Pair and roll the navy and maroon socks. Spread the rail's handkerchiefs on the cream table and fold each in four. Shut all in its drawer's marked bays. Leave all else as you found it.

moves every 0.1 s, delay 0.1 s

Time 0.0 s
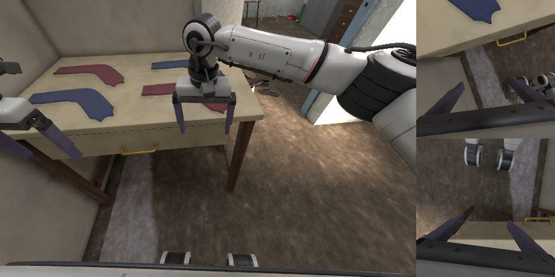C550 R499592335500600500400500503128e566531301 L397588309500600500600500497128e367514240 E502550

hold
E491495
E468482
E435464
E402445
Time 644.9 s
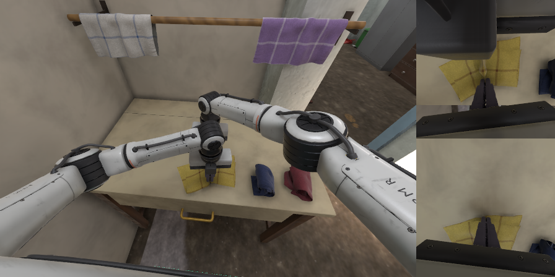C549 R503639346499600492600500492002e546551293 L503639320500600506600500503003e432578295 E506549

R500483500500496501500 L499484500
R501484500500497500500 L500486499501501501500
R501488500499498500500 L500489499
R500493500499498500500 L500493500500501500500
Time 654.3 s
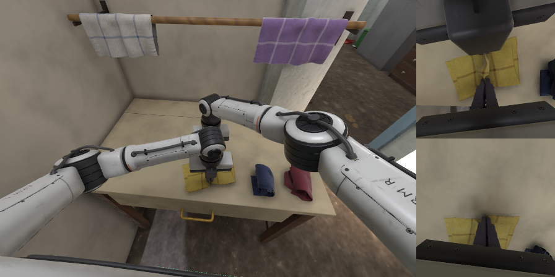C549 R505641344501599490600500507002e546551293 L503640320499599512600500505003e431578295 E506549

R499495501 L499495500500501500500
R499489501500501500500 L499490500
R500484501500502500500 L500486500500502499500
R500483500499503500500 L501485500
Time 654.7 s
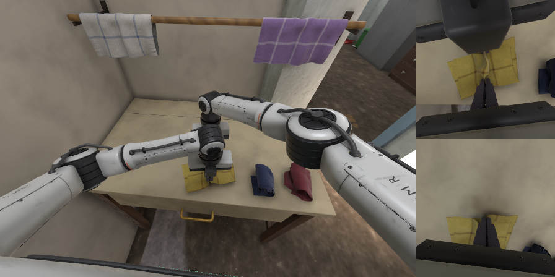C549 R504638344501599490600500506002e547549294 L503637320500599512600500503003e430577295 E506549

R500482500499503500500 L501484500500502500500
R499482500500502500500 L501484499500502500500
R500484501500502500500 L500486499500502500500
R500488500499502500500 L500489500
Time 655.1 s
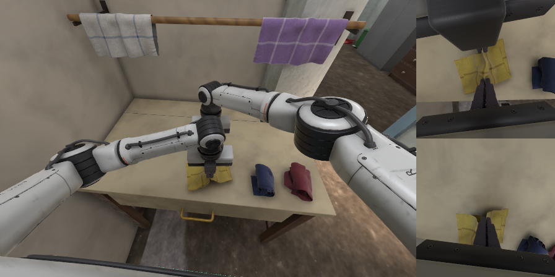C549 R504630344501599490600500503002e550545295 L503631320501599512600499500003e430575296 E506549

R500493501 L500494500500501500500
L500498500
hold
hold
R500492499500502500500 L500492500500501500500e500493504
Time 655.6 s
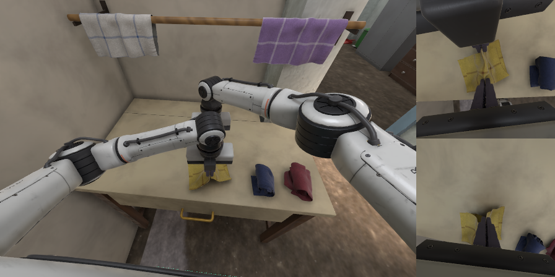C549 R504628344500599489600500501002e550543295 L503628320501599512600499499003e430574297 E506549

R500484499500504500500 L500483500500503501500
R501479500500504500500e506485502 L499479500500504501500
R501479500500505501500e506484502 L500478500500504500500e498485508
R501479499499506501500 L499478500500504500500e496478510
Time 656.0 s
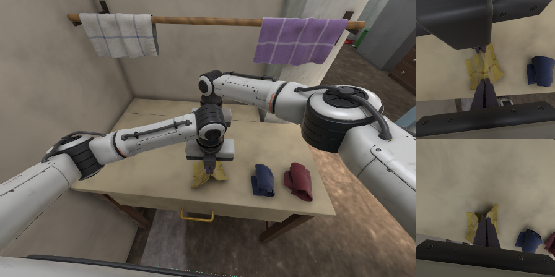C549 R504622344500599489600500497002e552539296 L503622320501599513600500495003e430570299 E506549

R503479499499506500500 L498479500500505501500e496475510
R504479499499509500500 L498479501499509501500e495474509
R506480499500512501500 L497480501499512501500e495479507
R509482499500515501500 L497482502500514501500
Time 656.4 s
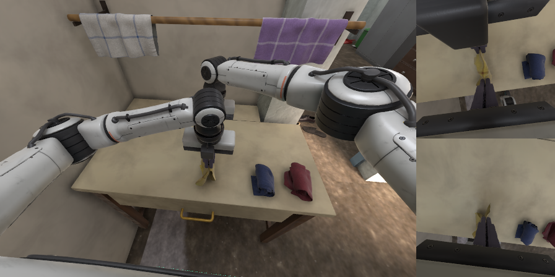C549 R505613344498599488599500486002e556533296 L502613320501599512599501486003e428560303 E506549

R512484498500517501500 L498484502500516501500
R513489497500517502500 L499488503500518501500
R512493497500517502500 L500493503501518502500
R513496497500518502500 L501496504502518502500
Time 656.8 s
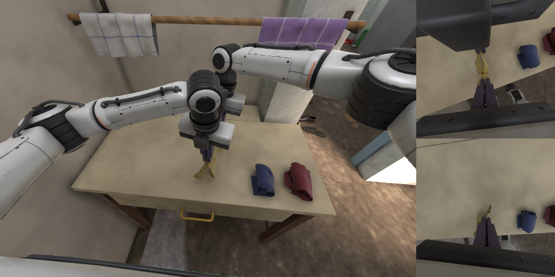C549 R510606343493599490593503462002e566528296 L501605321503599512593502462003e427554305 E506549

R514497497501519502500 L501497504502518501500
R515497496501519503500e528491494 L501497505502518501500
R515497496501518503500 L502497507502519502500
R514498496501518502500 L502498508502519502500
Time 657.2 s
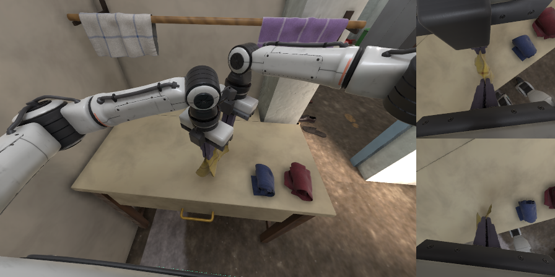C549 R516604342487599495578507438002e578525294 L502604323504599514579506438003e426552305 E506549

R514499496501519502500 L503499508502519502500
R513499496501519502500 L502499508502518502500
R513499497501518502500 L502499508503518501500
R511500497503518502500 L503500508504518501500
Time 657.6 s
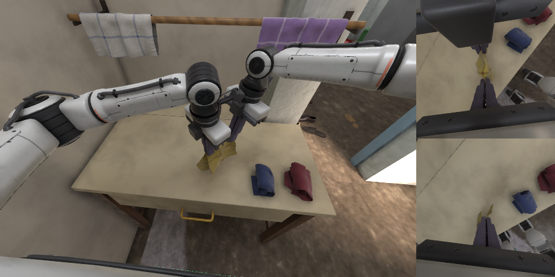C549 R522603340483599501557510418002e589522290 L503603326505599516557510419003e426550306 E506549

R510501497504517501500e517490490 L504500508504518501500
R510501496504517501500e514489491 L505500508505517501500
R509500496504516501500e513491491 L504501509505516501500
R509501496504515501500e511492492 L505502509504515501500
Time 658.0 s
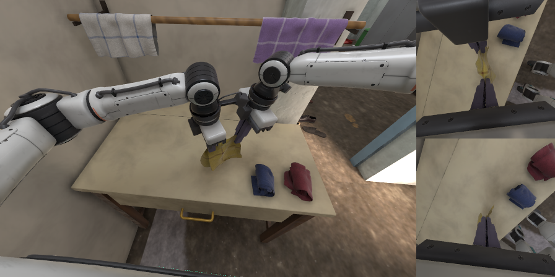C549 R527604338482598511533516407002e596519286 L505603330509598520533516407003e425549306 E506549

R509502496503515501500 L505502508504515501500
R508502496503515501500 L506501507504514501500
R507502495503514501500 L506502507503513501500
R506502496503512500500 L506502507503512500500
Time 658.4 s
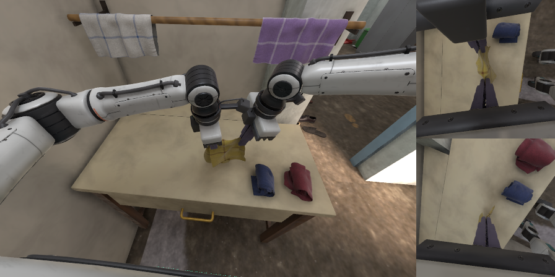C549 R531604336485597520511522403002e601516283 L507604334512596524511522403003e425549306 E506549

R505502496503511500500 L505502507503511500500
R504501496503510501500 L504502506503510501500
R504501497502509501500 L504502505503509501500
hold
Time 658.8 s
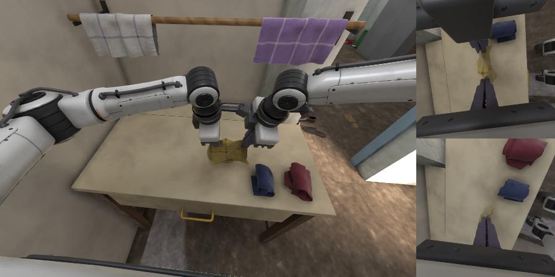C549 R533605335488595528494527404002e603515281 L509605337515595525494527404003e425549306 E506549

R500501499
L500500500
hold
hold
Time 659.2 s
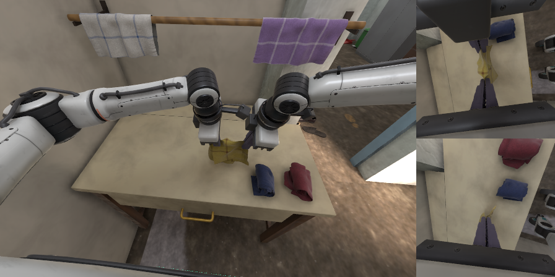C549 R534605334489595529489528404002e603515281 L510605337516595526490528405003e425549306 E506549

R500500500501501500500
L500500500500501500500
R500500500500500500500
hold
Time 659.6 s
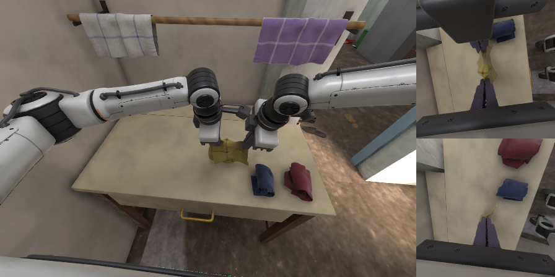C549 R534606334489595530489528405002e603514281 L510605337516595526489528405003e425549306 E506549

hold
hold
hold
R500500501500500500513
R501500501500500500528
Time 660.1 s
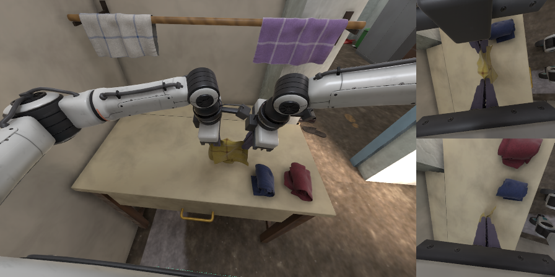C549 R534606334489595529489528405002e603515281 L510605337516595526489528405003e425549306 E506549

hold
R500500500500500499500
hold
hold
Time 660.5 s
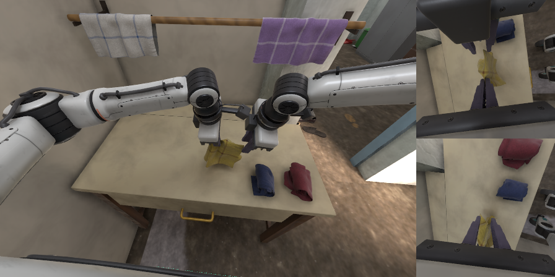C549 R534606334490595529489528405030e602515281 L510605337516595526489528405003e425549306 E506549

hold
hold
hold
hold
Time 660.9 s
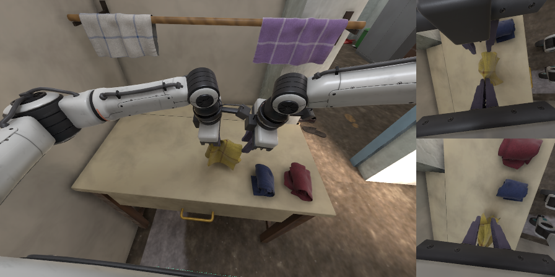C549 R534606334490595529489528405030e602514281 L510605337516595526489528405003e425549306 E506549

hold
hold
hold
R507496497501500502503 L499498500
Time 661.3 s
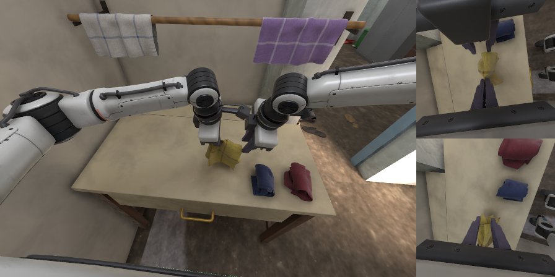C549 R534606334490595529489528405030e602514281 L510605337516595526489528405003e425549306 E506549

R513493495502499504508e521497484 L499496500500499501500
R516492493502498506500e526499479 L499494501
R517494493503498507506e527503477 L499492501500500502500
R516496494504498507500e530507474 L498490502500501502500
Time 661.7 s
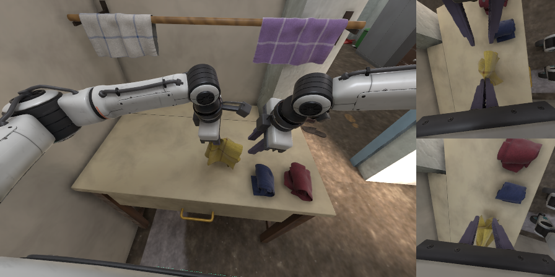C549 R539603332483593532489530405040e610514275 L509603338515595526489528405003e426548306 E506549

R515497494506497508500 L499487502500502502500
R514499493508497510500 L498483503501503503500
R513499493510497511500 L499478504502505503500
R511499493511497511500 L498475504502505504500
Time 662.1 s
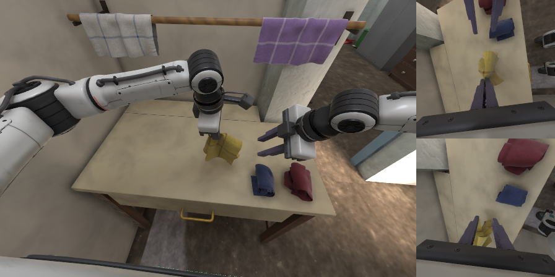C549 R546602329469586540488539409040e623519262 L509597339512596527485528405003e427544307 E506549

R510499493511496512500 L498474505502505504500
R508499494511496512500 L498475505502505503500
R505498496510497513500 L499476505502505503500
R502499497504500515500 L500478504502505503500
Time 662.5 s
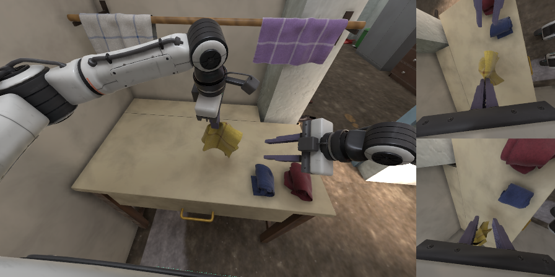C549 R550601326452571552485551416040e633528245 L508585341510595529476530408003e429537308 E506549

R501500497499502516500 L500481504502505503500
R500500498496503517500e503511489 L500483503502504502500
R500500499495503517500 L500483503503504501500
R500500499496503517500 L501484503503504502500
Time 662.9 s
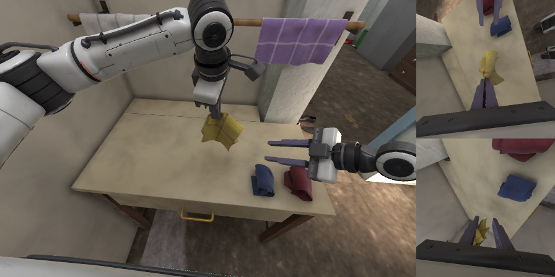C549 R550601325438558553470544416040e636533236 L508577342508595531468532411003e431532308 E506549

R500500499496503517500 L501484503502504502500
R500500499496503516500 L501485503502504502500
R499499499496503516500 L501487503502504502500
R498499499496503516500 L501488502502504501500
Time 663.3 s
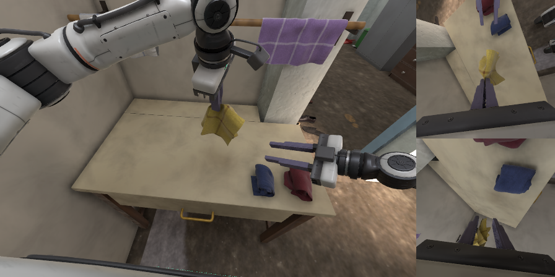C549 R550601325428544553456530415040e637541232 L508570344508594534462535414003e432528308 E506549

R499499500497503515500e498523491 L501490502502504501500
R499499500497502513500 L501491502502503501500
R499500499497502512500 L501493501502503501500
R500500500498502512500 L501494501502503501500
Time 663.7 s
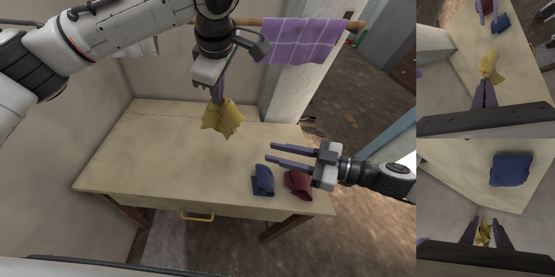C549 R550600325422531554448515416040e636549228 L509566344508593537457536418003e432526308 E506549

R500501499497502511500 L501495501501502501500
R500500500497502510500 L501495501501502501500
R499500501498502509500 L501496501501502501500
R500501501499502506500 L501498500501502501500
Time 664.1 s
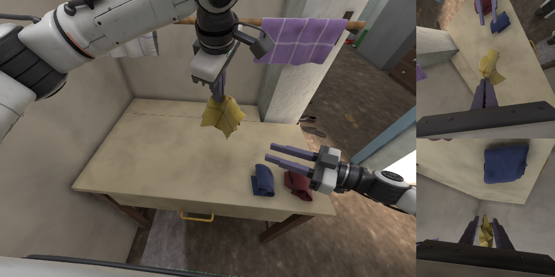C549 R550601325419520555444503417040e634559224 L509564345508592538453537420003e433524308 E506549

R500500500500501503500
R500500500500500501500 L500500500
hold
hold
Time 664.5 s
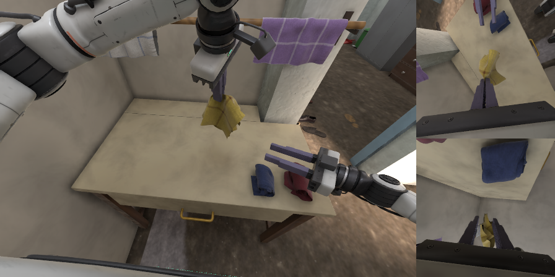C549 R550601325419517556443500418040e633563222 L509563345508592539452537421003e433524308 E506549

hold
hold
hold
hold
R488495497500500500496e498506496
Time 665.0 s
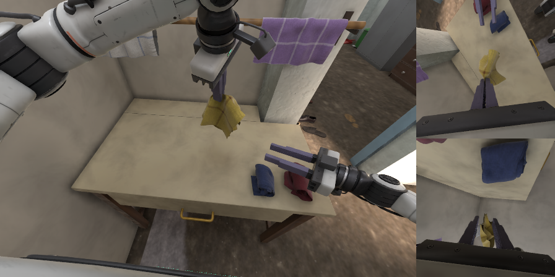C549 R550601325419517556443500418040e633563222 L509563345508592539452537421003e433524308 E506549

R476489494500501501489e496510495
R468487493501502501500e495511497
R466486495501502501486e494512503
R467487499e494512509
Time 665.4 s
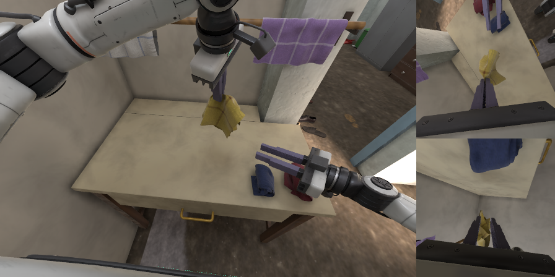C549 R539597323420516558442500419022e631567221 L509563345508592539452537421003e433524308 E506549

R469489503501501501500e494509516
R473492508
R477495511
R483497512
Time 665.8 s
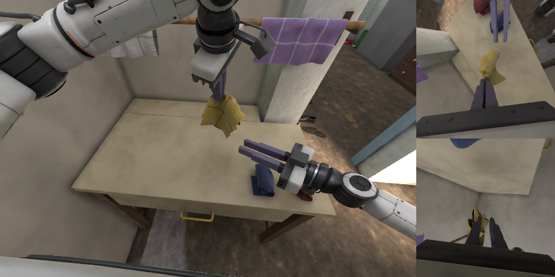C549 R526592325420514559441500420022e629570228 L509563345508592539452537421003e433524308 E506549

R489498511
R494499507
hold
hold
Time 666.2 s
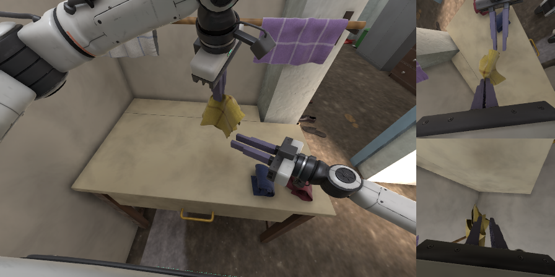C549 R522591329420514559441500419022e627570236 L509563345508592539452537421003e433524308 E506549

hold
R497501502
R493502504
R490502506
R489502507
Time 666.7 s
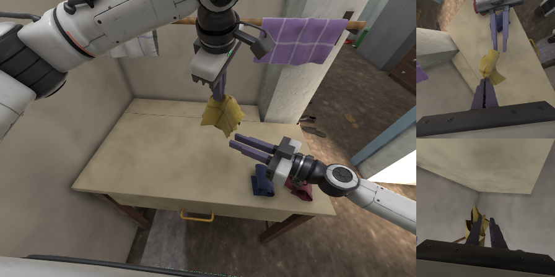C549 R520592330420514559441500419022e627570238 L509563345508592539452537421003e433524308 E506549

R488500507
R489500508
R491501507
R493500506
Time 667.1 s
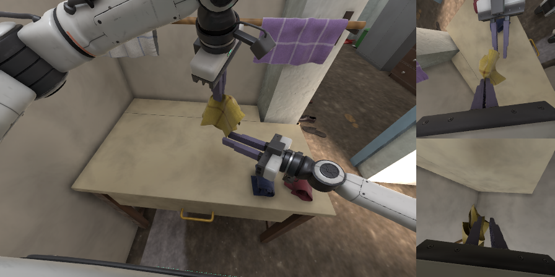C549 R515592333420514559441500419022e625570244 L509563345508592539452537421003e433524308 E506549

R496500503
hold
R500500500
hold
